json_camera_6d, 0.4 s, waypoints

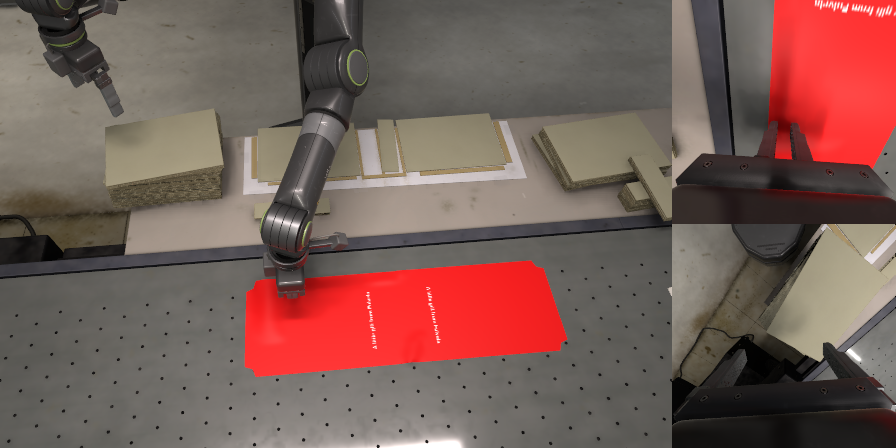R -445 -241 978, 0 54 84, 77 54 -35, 110. L -84 119 1000, -3 54 84, 10 84 -54, 18. Camera 919, 0 -54 -84
{"right": {"position": [-0.445, -0.241, 0.978], "rotation": [0.643, -0.644, 0.414, 0.766, 0.539, -0.350], "gripper": 0.110}, "left": {"position": [-0.084, 0.119, 1.000], "rotation": [0.995, -0.069, 0.077, 0.099, 0.837, -0.538], "gripper": 0.018}}

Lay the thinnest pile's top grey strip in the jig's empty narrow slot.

{"right": {"position": [-0.446, -0.241, 0.978], "rotation": [0.643, -0.644, 0.415, 0.766, 0.538, -0.351], "gripper": 0.110}, "left": {"position": [-0.122, 0.120, 0.997], "rotation": [0.984, -0.001, 0.178, 0.098, 0.838, -0.538], "gripper": 0.018}}
